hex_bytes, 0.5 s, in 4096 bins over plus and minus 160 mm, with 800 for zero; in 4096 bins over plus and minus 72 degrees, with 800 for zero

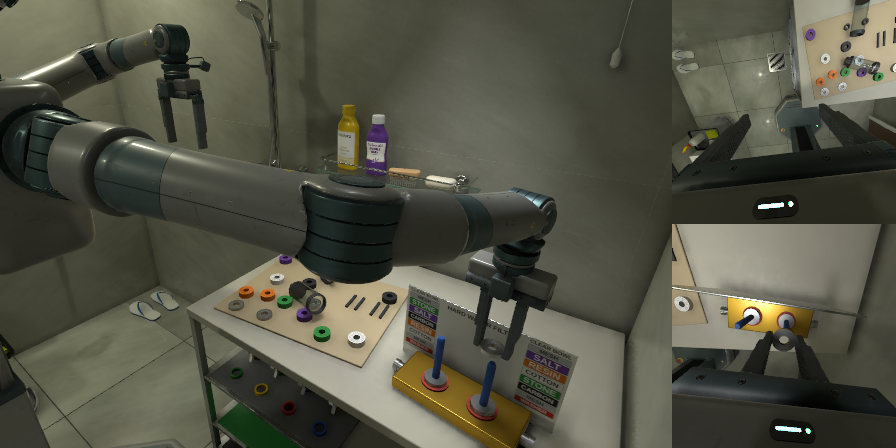R 291 486 548, -1 100 0, 75 1 -67, 42. L -419 233 1082, 0 100 0, 82 0 -57, 128. Base. Camera 678, 0 41 91, 100 -1 0

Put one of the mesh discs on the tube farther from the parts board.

80780E876800800800B748007FB800800800800000800800800
